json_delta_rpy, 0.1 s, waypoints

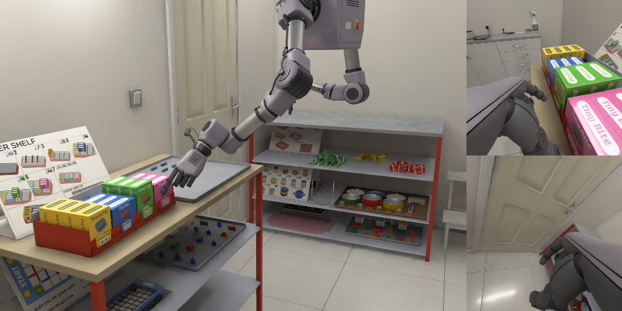R 360 -321 219, 0 0 -100, 87 -50 0, 31, tips 15 15 124, 23 77 125, 5 43 74, -11 40 66, -27 38 59. L 246 652 107, 50 11 -86, 31 -95 5, 61, tips 15 5 125, 25 -98 126, 5 -43 74, -11 -40 66, -27 -38 60. Base. Camera -722 1667 558, 56 -79 -25, -82 -58 -1

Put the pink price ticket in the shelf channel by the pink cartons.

{"right": {"position": {"x": 0.5, "y": 0.4, "z": -0.2}, "rotation": {"roll": -0.1, "pitch": 0.0, "yaw": -0.2}, "grip": 0.33, "thumb": {"thumb_x": -0.1, "thumb_y": -1.3, "thumb_z": 0.0}, "index": {"index_x": -0.4, "index_y": -0.2, "index_z": 0.0}, "middle": {"middle_x": 0.0, "middle_y": -0.1, "middle_z": 0.0}, "ring": {"ring_x": -0.2, "ring_y": 0.1, "ring_z": -0.3}, "little": {"little_x": -0.3, "little_y": 0.1, "little_z": -0.5}}, "left": {"position": {"x": -21.3, "y": -4.7, "z": 58.8}, "rotation": {"roll": 0.3, "pitch": -0.5, "yaw": 0.3}, "thumb": {"thumb_x": 0.1, "thumb_y": 0.3, "thumb_z": 0.0}, "index": {"index_x": 0.0, "index_y": 0.8, "index_z": 0.0}, "middle": {"middle_x": 0.0, "middle_y": -0.1, "middle_z": -0.2}, "ring": {"ring_x": -0.2, "ring_y": 0.1, "ring_z": -0.5}, "little": {"little_x": 0.0, "little_y": 0.0, "little_z": 0.1}}, "base": {"forward": -0.4, "left": 0.2, "turn_left": 0.0}}
